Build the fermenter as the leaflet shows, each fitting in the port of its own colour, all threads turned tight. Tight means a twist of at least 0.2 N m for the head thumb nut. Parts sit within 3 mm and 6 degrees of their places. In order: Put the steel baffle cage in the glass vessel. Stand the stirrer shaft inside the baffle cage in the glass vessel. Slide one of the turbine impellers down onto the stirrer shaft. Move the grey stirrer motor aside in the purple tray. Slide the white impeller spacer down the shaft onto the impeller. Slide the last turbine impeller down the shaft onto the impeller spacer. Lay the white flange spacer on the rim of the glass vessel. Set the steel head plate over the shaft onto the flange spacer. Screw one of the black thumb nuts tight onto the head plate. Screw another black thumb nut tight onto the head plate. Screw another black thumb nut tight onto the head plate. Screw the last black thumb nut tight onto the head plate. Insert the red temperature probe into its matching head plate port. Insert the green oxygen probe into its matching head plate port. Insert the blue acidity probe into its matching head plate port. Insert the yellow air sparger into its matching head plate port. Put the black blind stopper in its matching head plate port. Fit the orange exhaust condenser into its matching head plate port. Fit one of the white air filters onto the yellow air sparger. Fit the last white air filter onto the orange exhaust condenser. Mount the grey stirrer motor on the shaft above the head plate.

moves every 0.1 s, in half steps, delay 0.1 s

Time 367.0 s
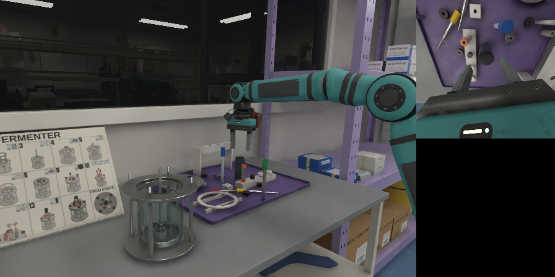C511 R536567539500600500416500555060

R502560500
R500566500
R502556498
R502542498
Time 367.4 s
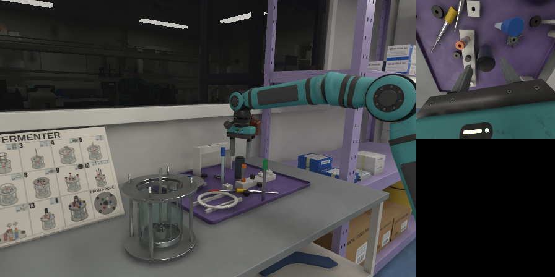C511 R536576539500600500416500555060

R502524498
hold
hold
hold
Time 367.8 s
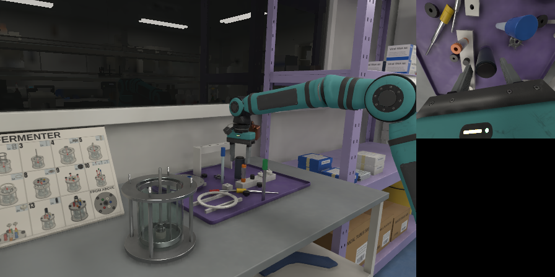C511 R536581539500600500416500555060

hold
R502498498500500500460
R502498498500500500460
R502498498500500500460
R502498500500500500490
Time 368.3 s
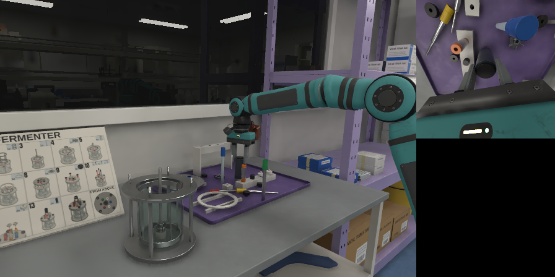C511 R536581539500600500416500555041

R504488508500500500490
R513470523500500500490
R529456552
R549450587
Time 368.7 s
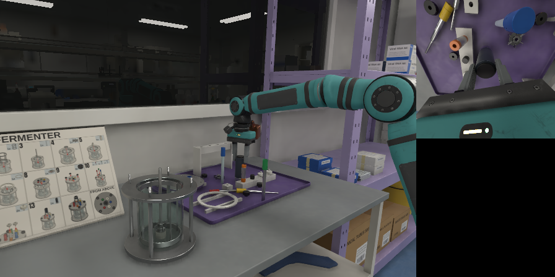C511 R537579541500600500416500555041

R565460616
R574476634
R572494628
R563516611
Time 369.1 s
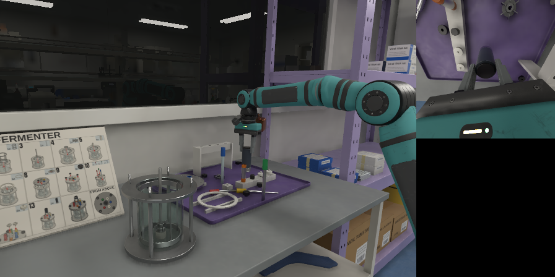C511 R546573560500600500416500555041

R547530581
R529536550
R514530525
hold
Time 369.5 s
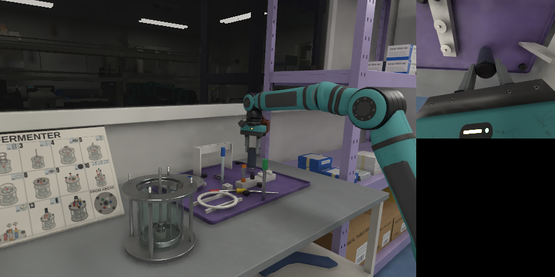C511 R554579573500600500416500555041

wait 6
R500494496
hold
hold
R500498498500500500510
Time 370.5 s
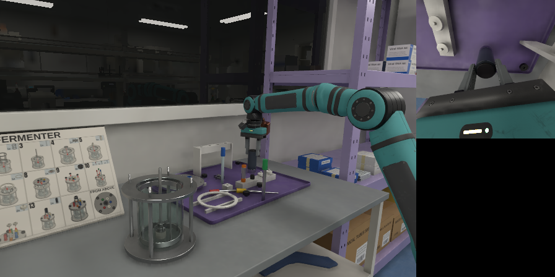C511 R554581574500600500416500555041

R500498498500500500509
hold
hold
R500484498
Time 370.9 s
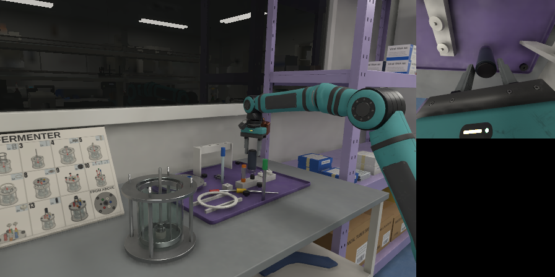C511 R554580574500600500416500555050

R498458496
R488430493506488498500
R467412488518468491500
R447422483531444486494
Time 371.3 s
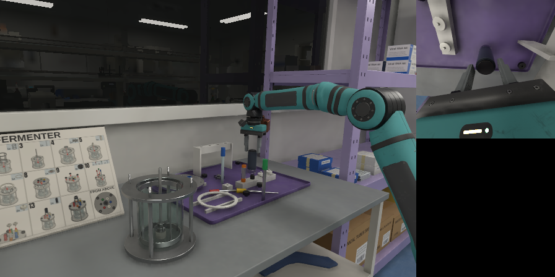C511 R554576574500600500416500554050

R431448482545424483500
R423478480553410487496
R419500481560402492500
R415514481560400502495
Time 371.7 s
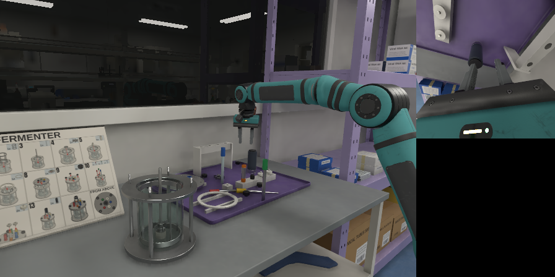C511 R544566572504597522402499519039

R413522479561400510500
R417524479555406517494
R427522478547416521500
R435520478539424524500
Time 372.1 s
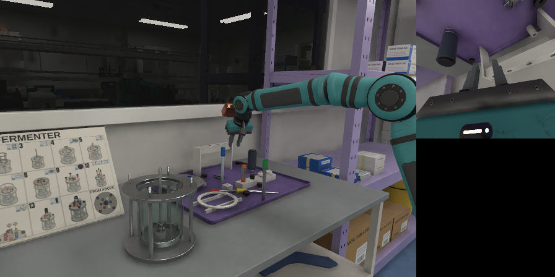C511 R530570569481585548407500464028

R443518479534434526496
R453516483527444524500
R461516486521452525500
R467514488519456523500
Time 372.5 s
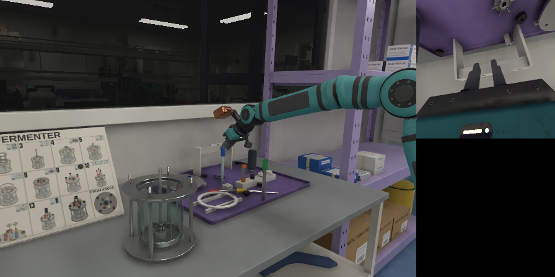C511 R519573565451571551428500430024

R467516486517458523500
R463522484515456523500
R461530480513456523497
R463534484511462521500
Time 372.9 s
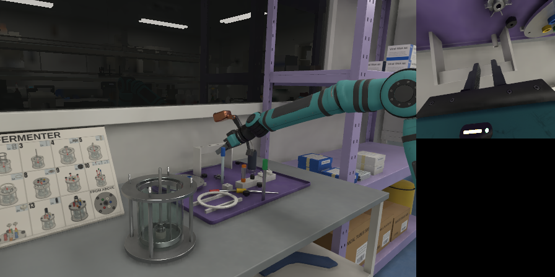C511 R513576563432559542447500415024

R473534488507474516500
R483526491505486510500
R494516494
hold
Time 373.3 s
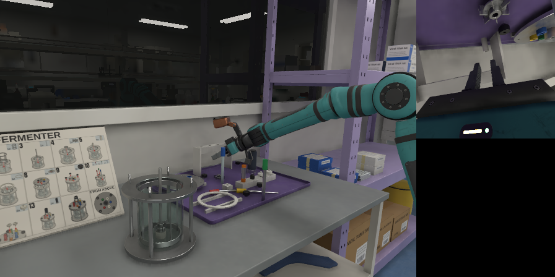C511 R508582561420551533463501407021

R500502498
hold
hold
R500472498
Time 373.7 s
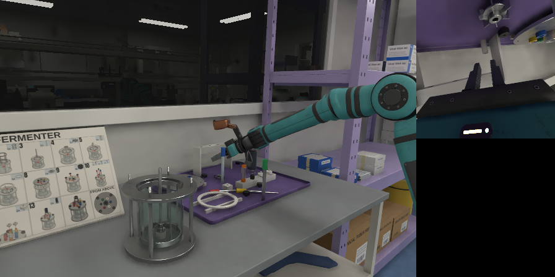C511 R508583560419550532463500407021

R502444498
R502402498
R502372498
R502352494
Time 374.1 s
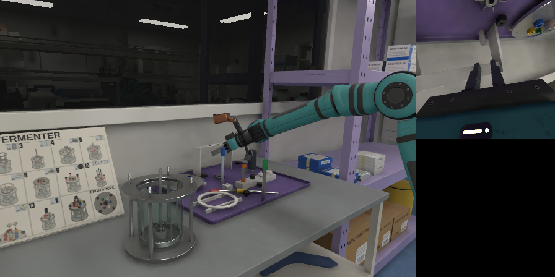C511 R508574560419550532464500407021

R503344484
R505354456
R509374421500498500500
R513406387
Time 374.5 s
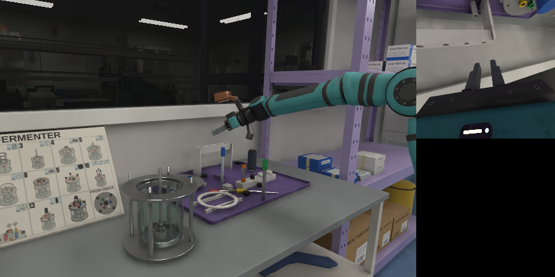C511 R508550557420550532463500407021

R516442363
R518490355
R516532359500498500500
R514580393
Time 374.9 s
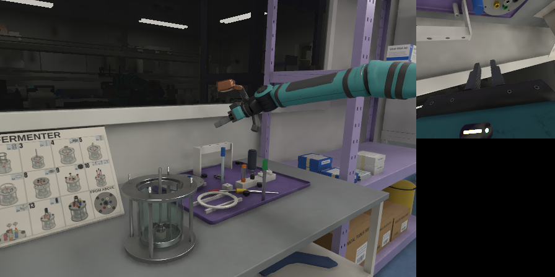C511 R511542536419550531464500407021

R508616431
R506638468498498500500
R503642486
R504628494
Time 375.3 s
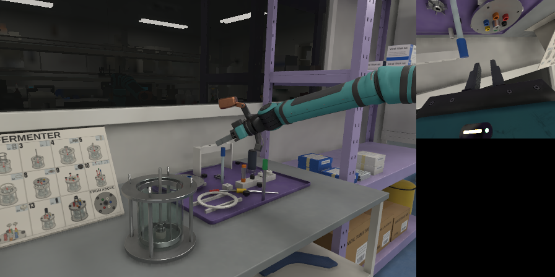C511 R512560525419550531465500406021

R502610496500500500500
R502582498
R502558498
R502532498
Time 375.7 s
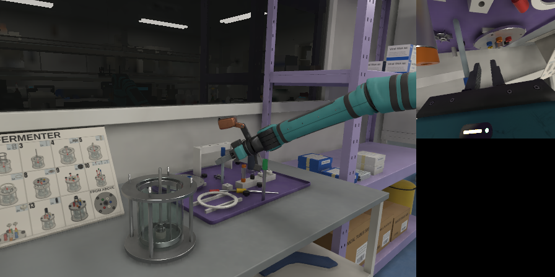C511 R512578524419550530465500406021

hold
hold
hold
hold
R502498500
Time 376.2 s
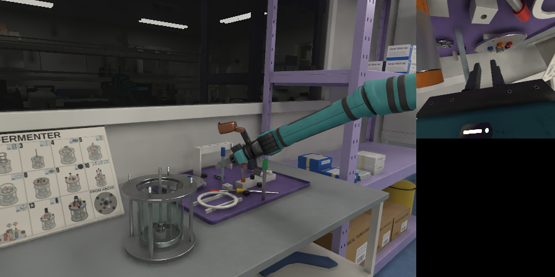C511 R512581524419550530465500406021

hold
hold
R504498502
hold
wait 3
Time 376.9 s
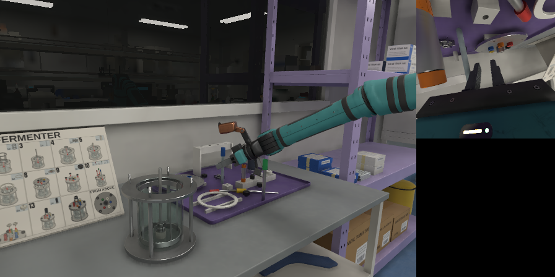C511 R512581524419550530465500406021

R504490498
R508484496
R508490496
R508502496
R504508498
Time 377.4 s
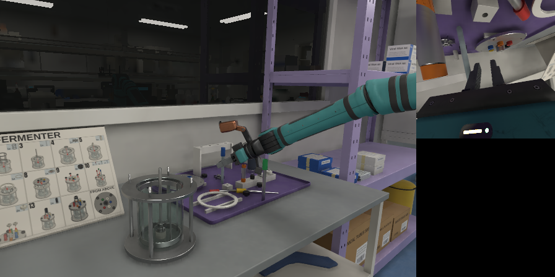C511 R513580524419550530465500406021

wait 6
R500496498
hold
hold
hold
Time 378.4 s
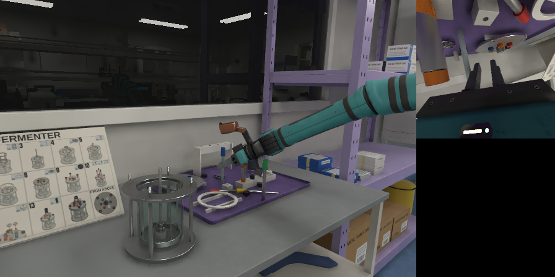C511 R513581524419550530465500406021

R502472498
R502440498
R502398498
R502368500
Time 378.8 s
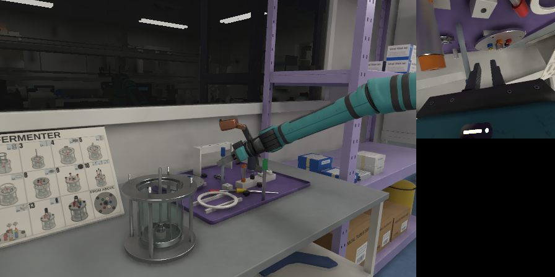C511 R513576524419550530465500406021

R501350512
R498356530
R492412567
R486482601
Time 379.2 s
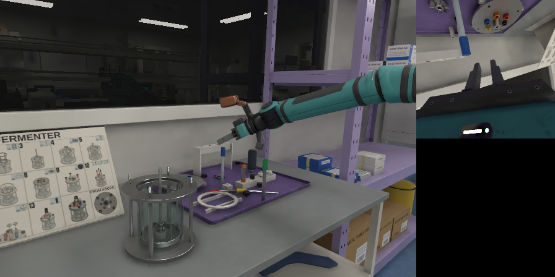C511 R513554527419550530465500406021

R483548621
R483586625
R487604615
R488608603
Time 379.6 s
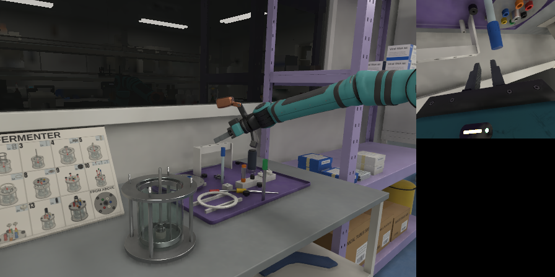C511 R510560545419550530465500406021

R491606583
R494594564
R496574538
R497554522
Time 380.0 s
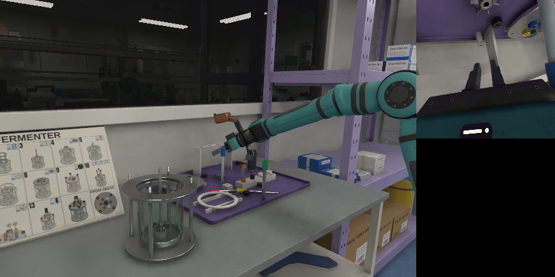C511 R508577559419550530465500406021

R498532508
hold
hold
hold
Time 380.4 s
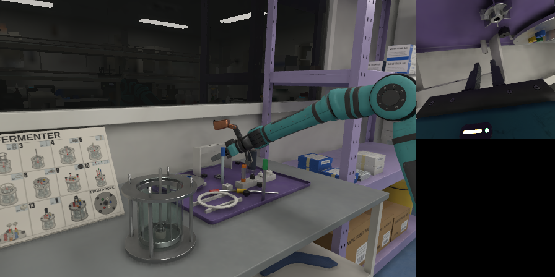C511 R508583561419550530465500406021

hold
R490510503
R478522507
R465532514
R457534517
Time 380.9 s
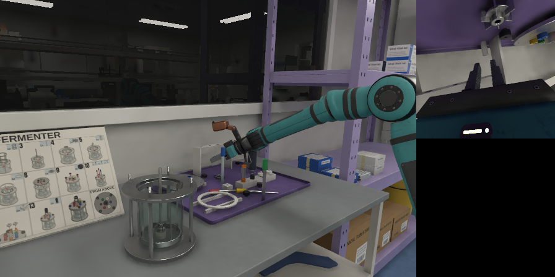C511 R506585562419550530465500406021

R453534517
R451530517
R451528517
R455524517
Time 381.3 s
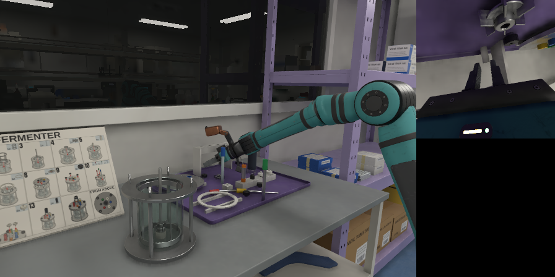C511 R498591565419550530465500406021

R465520512
R474514508
hold
R494502500
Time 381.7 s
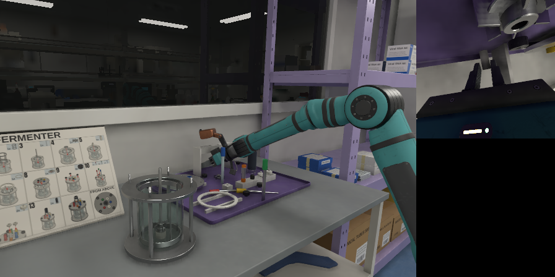C511 R492595567419550530465500406021

hold
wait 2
R500498500
R500498500500500500478
hold
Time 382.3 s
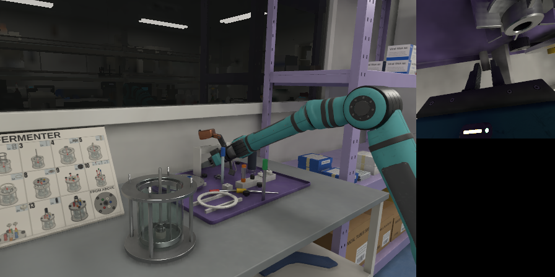C511 R492595567419550530465500406021

R500496500
hold
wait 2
R512490493
R525484488
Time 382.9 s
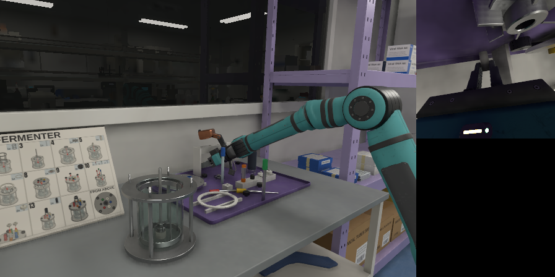C511 R491595567419550530465500406017

R543476481
R555470479
R563466476
R565464476
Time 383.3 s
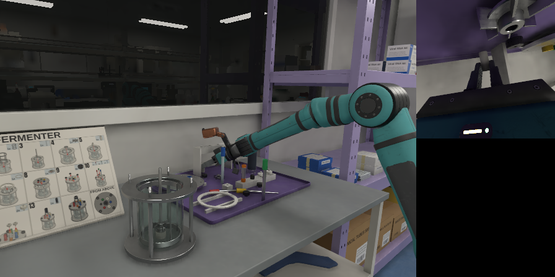C511 R497592565419550530465500406017

R561466476
R553466479
R535450484
R519428491
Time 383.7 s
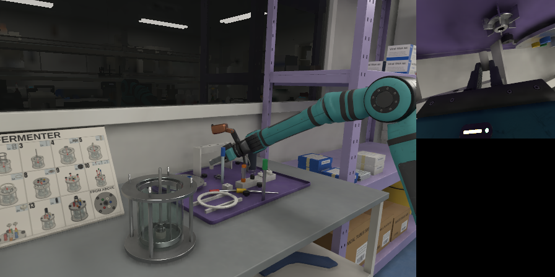C511 R506587562419550530465500406017

R507394488
R499368476
R487362443500502500500
R477374407500504500500
